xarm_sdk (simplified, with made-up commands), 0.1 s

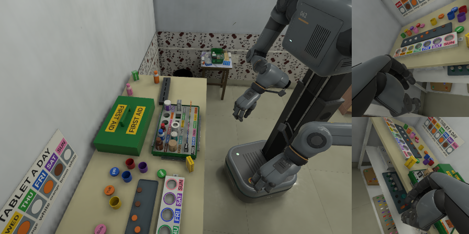R 371 82 160, -2 0 -100, 97 26 -2, 16, tips 17 30 124, 25 63 125, 6 63 124, -13 41 67. L 469 405 195, 0 0 -100, -95 -30 0, 29, tips 17 -24 124, 26 -70 125, 6 -69 125, -13 -40 66. Base. Camera 807 628 833, -14 -67 -73, -97 23 -2
right.set_servo_cartesian([371.1, 81.9, 159.6, -178.7, -0.1, 104.9])
right.set_gripper_position(143)
right.move_thumb(16.7, 30.2, 123.5)
right.move_index(24.9, 62.8, 124.8)
right.move_middle(5.6, 63.1, 124.3)
right.move_ring(-13.1, 40.5, 66.6)
left.set_servo_cartesian([468.8, 404.6, 195.0, 179.8, 0.0, -72.6])
left.set_gripper_position(257)
left.move_thumb(16.9, -24.0, 123.5)
left.move_index(25.6, -69.8, 124.8)
left.move_middle(5.6, -69.3, 125.0)
left.move_ring(-13.1, -39.9, 66.2)
base.move(0.0, 0.0, 0.0)

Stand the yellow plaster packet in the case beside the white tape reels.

right.set_servo_cartesian([371.3, 82.7, 159.0, -178.6, 0.0, 104.9])
right.move_thumb(16.6, 30.1, 123.5)
right.move_index(25.0, 62.7, 124.8)
right.move_middle(5.6, 63.6, 124.0)
right.move_ring(-13.2, 40.5, 66.7)
left.set_servo_cartesian([469.5, 405.1, 194.5, 179.7, -0.1, -72.7])
left.set_gripper_position(256)
left.move_thumb(16.8, -23.8, 123.5)
left.move_index(25.8, -69.8, 124.8)
left.move_ring(-13.1, -39.8, 66.2)
base.move(20.1, 0.1, 0.7)
